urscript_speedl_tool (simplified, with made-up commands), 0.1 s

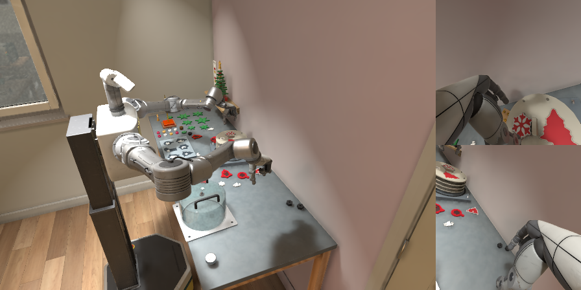R 153 751 949, 0 100 -1, 71 0 70, 38, tips 13 14 134, 16 88 135, 7 47 80, -11 43 71. L 52 794 1586, 0 100 -1, -76 0 -65, 43, tips 12 -10 134, 16 -91 136, 7 -47 80, -11 -44 71. Base. Camera 1845, -2 52 85, 100 3 0

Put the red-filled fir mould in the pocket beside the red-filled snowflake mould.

right: speedl(in_tool([-0.029, -0.010, 0.012, -0.01, 0.03, 0.00]), a=5)
right: rq_move(162)
right: set_thumb([0.000, 0.000, 0.000])
right: set_index([0.000, 0.000, 0.000])
right: set_middle([0.000, 0.000, 0.000])
right: set_ring([0.000, 0.000, 0.000])
left: speedl(in_tool([0.029, 0.007, -0.005, 0.01, -0.03, 0.00]), a=5)
left: rq_move(150)
left: set_thumb([0.000, 0.000, 0.000])
left: set_index([0.000, 0.000, 0.000])
left: set_middle([0.000, 0.000, 0.000])
left: set_ring([0.000, 0.000, 0.000])
set_base([0.016, -0.165, -0.01])
